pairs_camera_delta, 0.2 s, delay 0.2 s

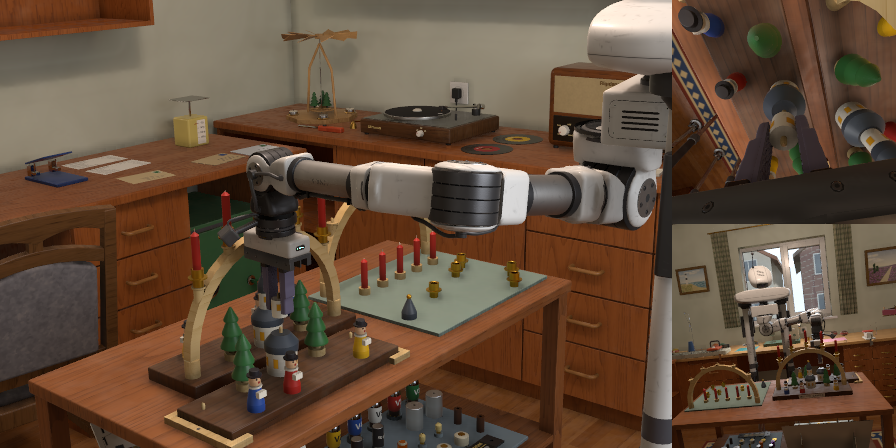R -92 130 1575, 3 96 28, -71 -17 68, 25. Base. Camera 706, -3 -96 -28

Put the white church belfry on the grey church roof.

position x=+0 y=+8 z=+3 rotation rx=+0.0 ry=-0.1 rz=+0.0 grip=-25 | base forward=+0 left=+0 turn_left=+0.0
